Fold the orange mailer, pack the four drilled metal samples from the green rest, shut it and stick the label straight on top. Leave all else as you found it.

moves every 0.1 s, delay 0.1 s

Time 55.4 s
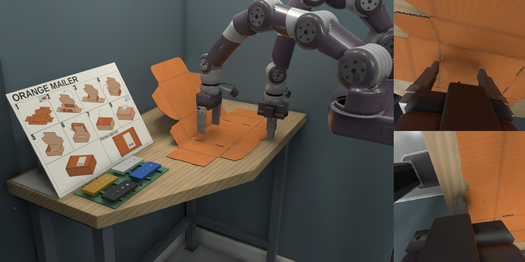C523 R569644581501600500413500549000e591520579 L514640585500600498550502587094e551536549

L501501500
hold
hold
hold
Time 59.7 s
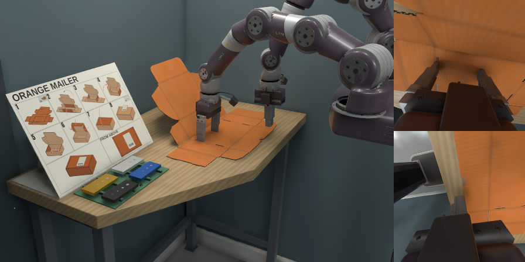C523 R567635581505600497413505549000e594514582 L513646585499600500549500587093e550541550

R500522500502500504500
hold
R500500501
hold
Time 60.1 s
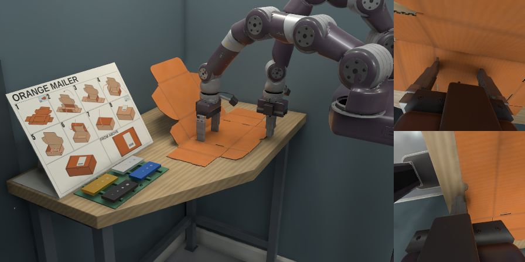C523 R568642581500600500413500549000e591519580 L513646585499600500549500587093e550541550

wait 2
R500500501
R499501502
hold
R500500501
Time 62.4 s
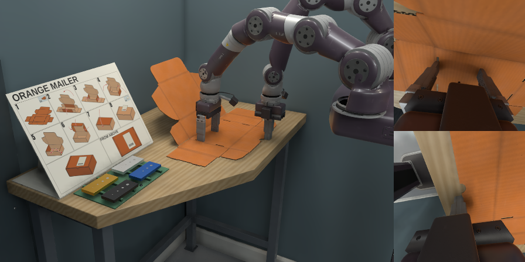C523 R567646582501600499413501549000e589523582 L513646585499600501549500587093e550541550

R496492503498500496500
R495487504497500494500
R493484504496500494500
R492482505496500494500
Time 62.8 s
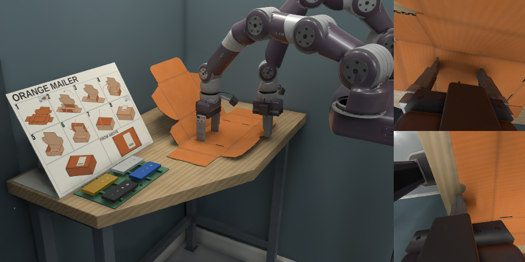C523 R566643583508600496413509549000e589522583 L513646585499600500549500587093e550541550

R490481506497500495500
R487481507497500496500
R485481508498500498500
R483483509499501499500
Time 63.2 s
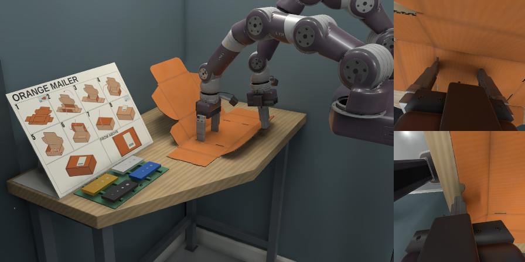C523 R564636584518598491414520548000e589520586 L513646585499600500549500587093e550541550

R483486510
R482489510
R485492508501500503500
R503495498502500505500
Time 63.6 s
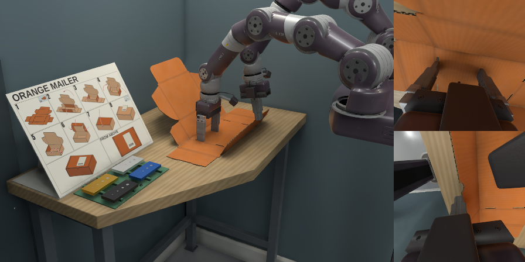C523 R558629588520597490415522548000e589519587 L513646585499600500549500587093e550541550

R522498487504500508500
R529509483505500510500
R525523486506500510500
R513533493505500509500
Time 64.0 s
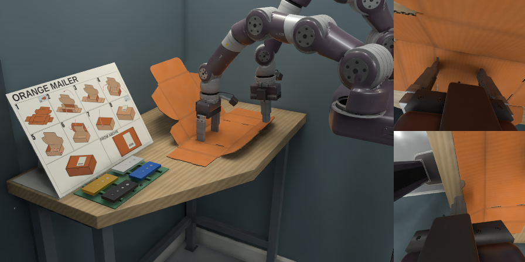C523 R566632583508600495413510548000e594513584 L513646585499600500549500587093e550541550

R504533499503500507500
R500521501502500504500
R500508501
hold
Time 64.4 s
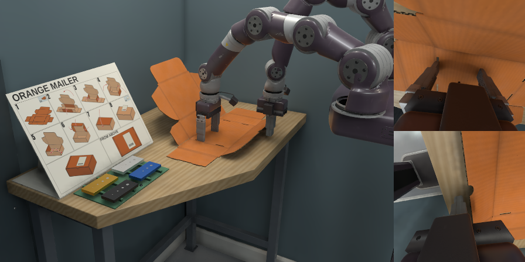C523 R568642582500600500413500549000e591519581 L513646585500600500549500587093e550541550

hold
R495501505
R490500508
R489493509
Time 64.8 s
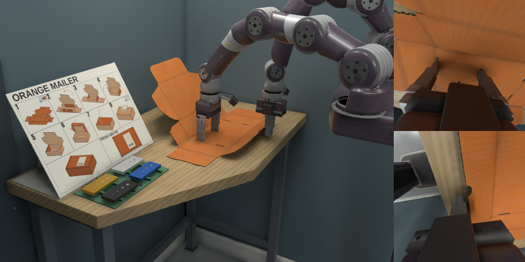C523 R566643583500600500413500549000e591520581 L513646585499600500549500587093e550541550

R490483510
R490479516
R491481522
R491484526
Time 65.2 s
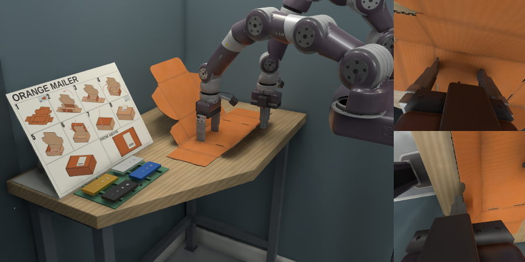C523 R563637586500600500413500549000e592517584 L513646585499600500549500587093e550541550

R490487528
R489491534498500501500
R487494538495500503500 L504513497
R484499535494500504500
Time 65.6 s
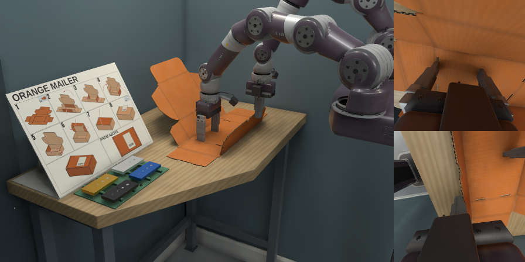C523 R558631599499600497413501548000e594514591 L513646585499600500549500587093e550541550

R482503528493500505500
R482507520493500505500
R483510514494500504500
R485511510
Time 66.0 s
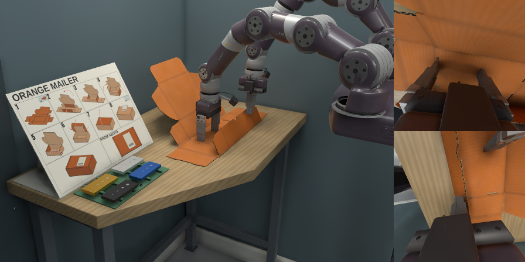C523 R551633609493599486412501548000e593519601 L513646585499600500549500587093e550541550

R488511507
R493507505
hold
hold
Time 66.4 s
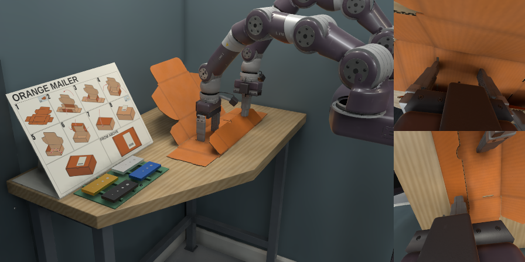C523 R548636611493599484412501548000e591524604 L513646585499600501549500587093e550541550

hold
hold
hold
hold
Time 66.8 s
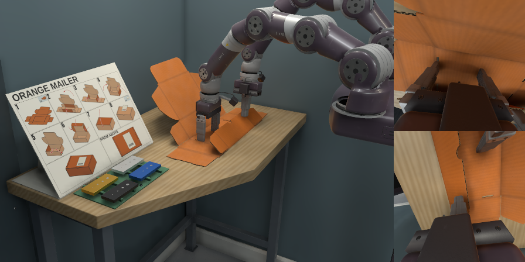C523 R548636611493599484412501548000e591524604 L513646585499600501549500587093e550541550

hold
hold
R514498499500500506500
R531495497500499510500
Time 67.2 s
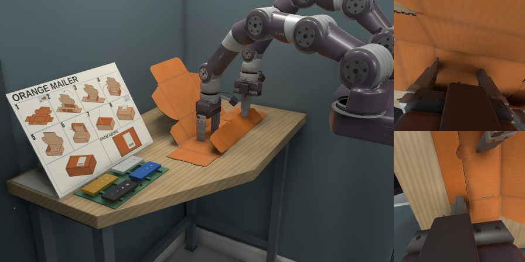C523 R548636611492598484412500548000e591524604 L513646585499600500549500587093e550541550

R543499498500499511500
R543504501499499511500
R539508505499499510500
R533510509499499509500
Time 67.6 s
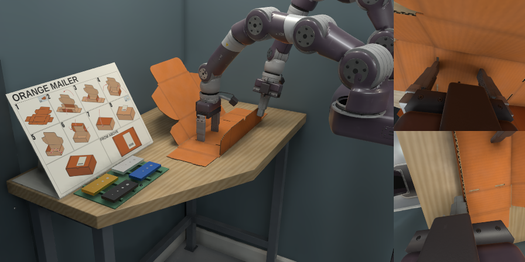C523 R565636610475595483413486548000e603518605 L513646585499600500549500587093e550541550

R526511518500499510500
R519511526500499509500
R498507526500499506500
R477503522
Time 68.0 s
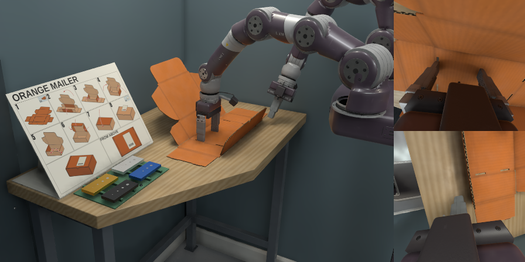C523 R574640618463591482415475547000e617524608 L513646585499600500549500587093e550541550

R466500517
R465499512
R465497502
R466496492
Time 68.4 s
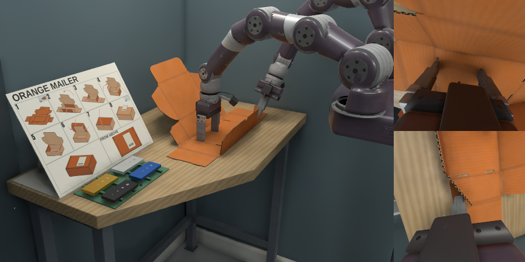C523 R561640625463591482415474546000e611528613 L513646585499600500549500587093e550541550

R471496481
R477496474
R484497469
R490497468
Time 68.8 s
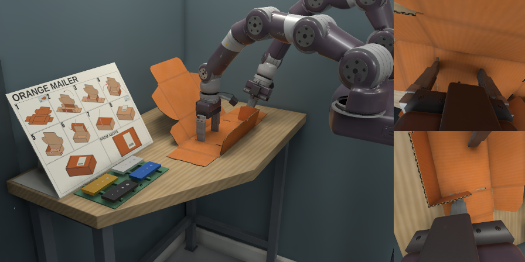C523 R550639616463591483415474546000e604528608 L513646586499600500549500587093e550541550

R497498470
R501499477499501500500e511504483 Le501507504
R491497499497505501500e504507497
R479493522496508501500e494505511
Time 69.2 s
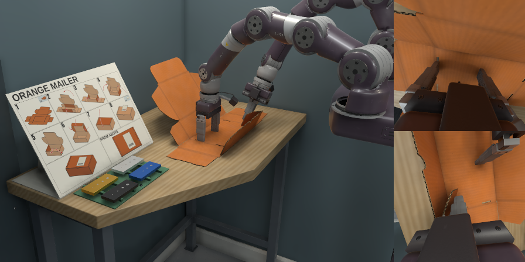C523 R548638606462591483416474548000e605528600 L513646586499600500549500587093e550541550

R477492538496510501500
R484495544497511501500
R494498547497512502500
R503501547497512501500
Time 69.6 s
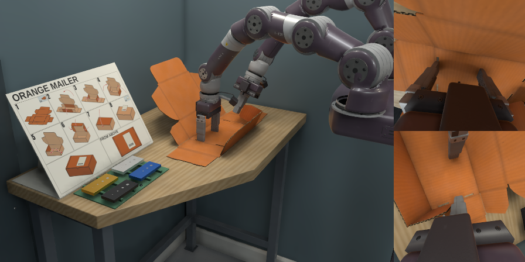C523 R540635621458589484424476561000e602530607 L513646585499600500549500587093e550541550

R505504547497511501500
R501506547498511501500e501512526 Le501510504
R495507544498511501500e497515524
R489507539498511501500e495517520
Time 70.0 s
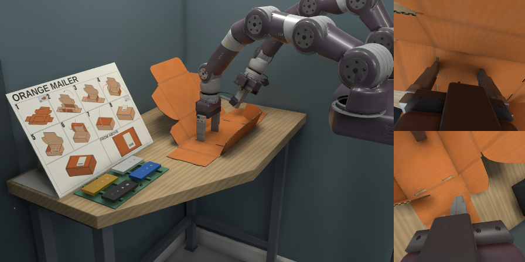C523 R541637640455588487436478573000e603534617 L513646586499600500549500587093e550541550

R479506532498510502500
R469505526498510502500
R462505523497511501500
R460505518497511501500
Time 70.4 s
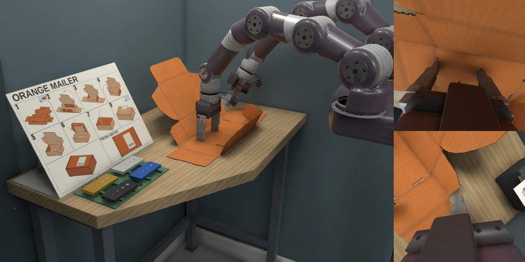C523 R533640652452587490446480582000e599543625 L513646586499600500549500587093e550541550

R468503500499507502500
R479499481
R498493474
R515489478
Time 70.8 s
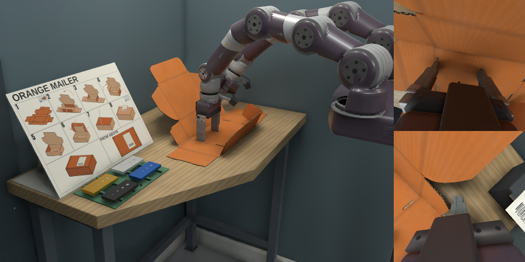C523 R520641652450586492455481587000e593550624 L513646586500600500549500587093e550541550

R526489480
R528492477499500499500
R523493472495499496500
R516494467492498492500
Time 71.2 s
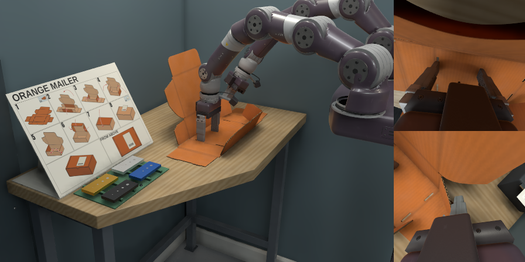C523 R530636643450586493455482588000e598539619 L513646586499600500549500587093e550541550

R509495462491498490500
R502496460493499490500
R494498462496499493500
R488499467
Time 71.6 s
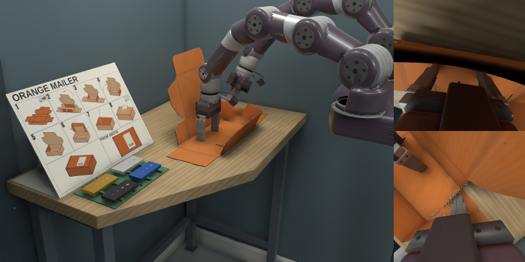C523 R533634630460590483453495588000e597532614 L513646586500600500549500587093e550541550

R480501475
R477502482500499500500
R494499488503494497500
R514493492506489494500
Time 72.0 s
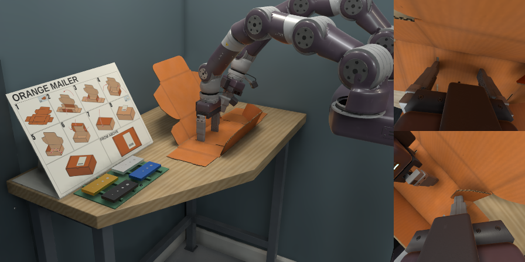C523 R525635618463591483451497587000e591533608 L513646586500600500549500587093e550541550

R524487496508486493500
R524484499509485492500
R521481503509484491500
R520479506509484491500
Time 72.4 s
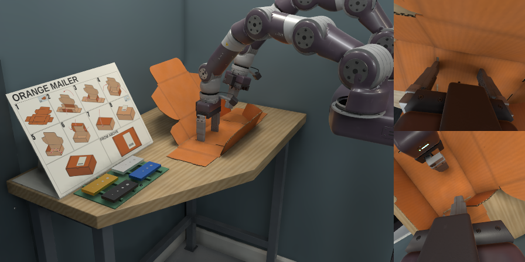C523 R534629617476596488434493575000e593526605 L513646586499600500549500587093e550541550

R520479508509485491500
R520480509510485491500
R523485509510485491500
R524490508509486492540
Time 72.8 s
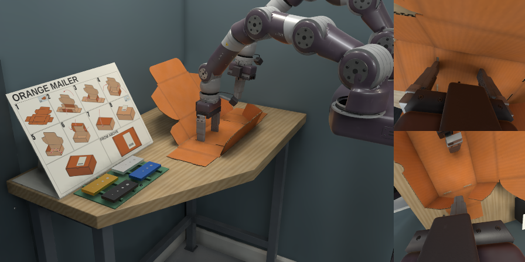C523 R542620620489599497419493558000e596518602 L513646586499600500549500587093e550541550

R517495505505491494540
R507498502502497497540
R502500501501500499540
R500500501500500500539
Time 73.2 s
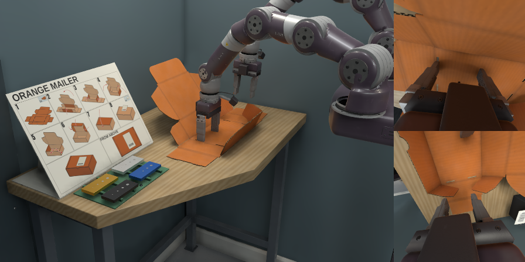C523 R548619622495600503413495549069e598515601 L513646586499600500549500587093e550541550

hold
hold
R501500500
hold
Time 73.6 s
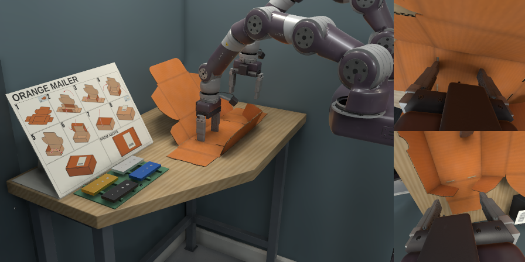C523 R548619622495600502413495549094e598515601 L513646586499600500549500587093e550541550

R500500500
hold
R499501501
R493507504502500502500
R487513507503500505500
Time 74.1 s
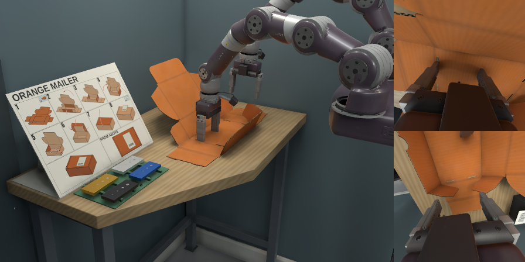C523 R547619622495600503413494549094e598515601 L513646586499600500549500587093e550541550

R490515505503500506500
R496512503503500506500
R498507502503500504500
R496504502502500503500
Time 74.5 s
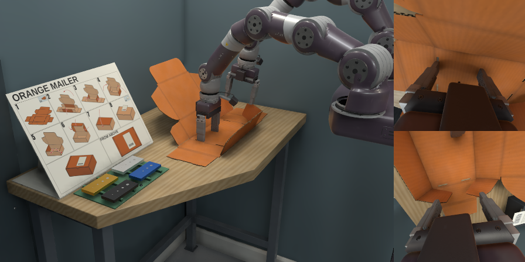C523 R544624624487599507414485548093e596518601 L513646586499600500549500587093e550541550

R493505503501500503500
R492505504502500503500
R493505504502500504500
R493505504502500505500
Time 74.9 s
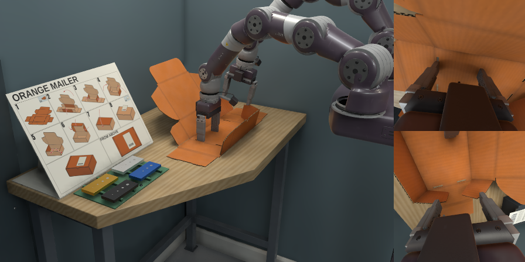C523 R541625625484598509414481548093e596519601 L513646586499600500549500587093e550541550

R494505504503500505500
R495505503
R498508502498500496500
R500510501494500490500
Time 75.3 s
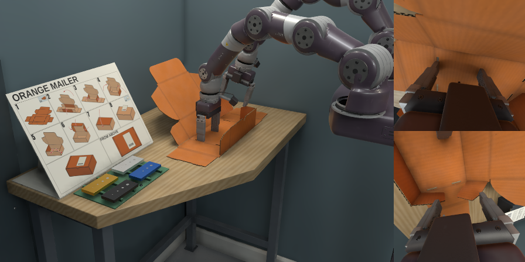C523 R538626627479597512415476547093e595520602 L513646586499600500549500587093e550541550

R503509498495500492500
R506506496498500496487
R509507493
R509509492499500498479
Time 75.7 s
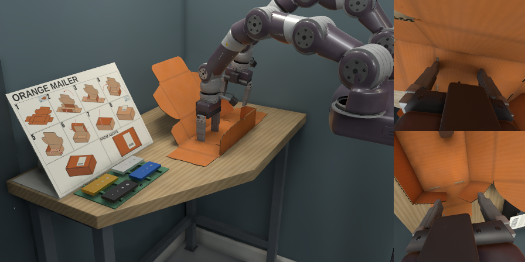C523 R539627627488599507413486548079e592523603 L513646586499600500549500587093e550541550

R508510492498500497500
R506510492497500495486
R507512490495500492500
R505511491494500490486
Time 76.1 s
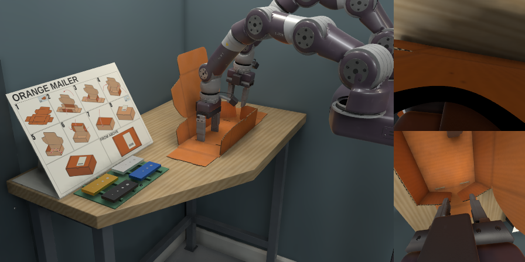C523 R541628624490599506413489548048e593523602 L513646586499600500549500587093e550541550

R505511493495500491500
hold
hold
R502508498
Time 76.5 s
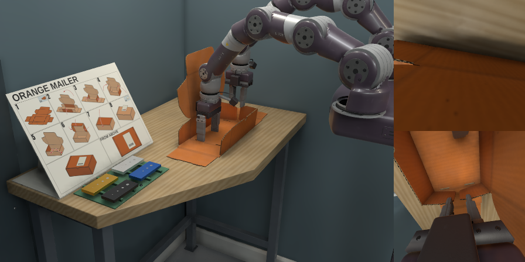C523 R542629622499600501413499549032e590526603 L513646586499600501549500587093e550541550

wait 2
R501509499500499500500
R501510499500499502497 L504511497
R501510499501500503500 L504502497
R501509499501500502500 L505492495497501500475
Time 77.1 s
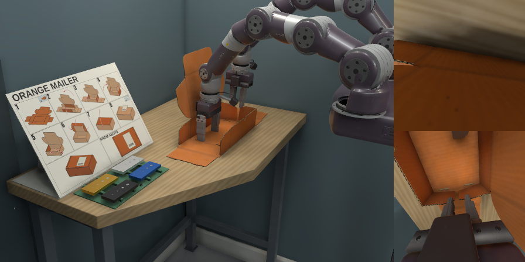C523 R542629622497600502413496548028e591525603 L513646586499600501549500587093e550541550

R501509499 L506486486499501500500
L505483477503501501460
L500489464504501501469
L493495457505500500460
